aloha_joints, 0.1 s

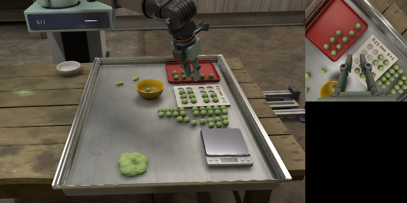R joints -39 88 117 117 21 -90 -97, 528 497 61, -25 25 -94, 69 72 0, 22. Torso joints 253. Camera 1376 340 494, -85 3 -53, 4 100 -2
[-0.688, 1.528, 0.117, 0.117, 0.360, -1.570, -1.693, 0.23, 0.253]

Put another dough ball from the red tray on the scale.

[-0.762, 1.529, 0.098, 0.097, 0.364, -1.542, -1.616, 0.23, 0.253]
